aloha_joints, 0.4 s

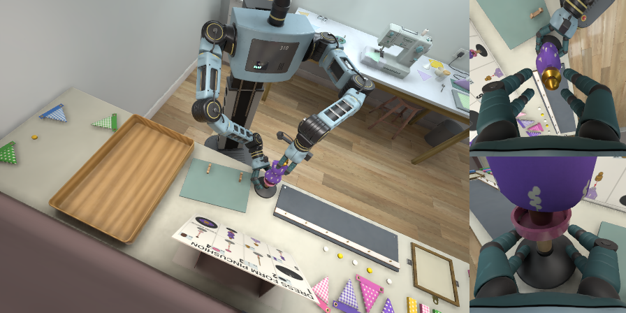R joints 59 12 -122 84 -24 -69 -145, 513 9 41, 92 21 -34, 22 -98 -2, 59, tips 19 -38 131, 19 38 131, -19 38 131, -19 -38 131. L joints 91 12 -88 70 -89 93 -168, 525 19 267, 0 0 -100, -68 73 0, 45, tips 19 31 131, 19 -31 131, -19 -30 131, -19 30 131. Torso joints 777. Base. Camera 865 -350 937, -49 21 -85, 14 98 16
[1.597, 0.206, -1.539, 1.227, -1.555, 1.615, -2.938, 0.40, 0.019, 0.031, 0.131, 0.019, -0.031, 0.131, -0.019, -0.030, 0.131, -0.019, 0.030, 0.131, 1.025, 0.215, -2.130, 1.459, -0.410, -1.213, -2.539, 0.53, 0.019, -0.038, 0.131, 0.019, 0.038, 0.131, -0.019, 0.038, 0.131, -0.019, -0.038, 0.131, 0.777, 0.000, 0.000, 0.000]

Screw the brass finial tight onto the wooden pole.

[1.595, 0.213, -1.539, 1.215, -1.555, 1.614, -2.957, 0.33, 0.019, 0.027, 0.131, 0.019, -0.027, 0.131, -0.019, -0.027, 0.131, -0.019, 0.027, 0.131, 1.015, 0.196, -2.135, 1.428, -0.394, -1.205, -2.556, 0.53, 0.019, -0.038, 0.131, 0.019, 0.038, 0.131, -0.019, 0.028, 0.131, -0.019, -0.040, 0.131, 0.776, 0.000, 0.000, 0.000]
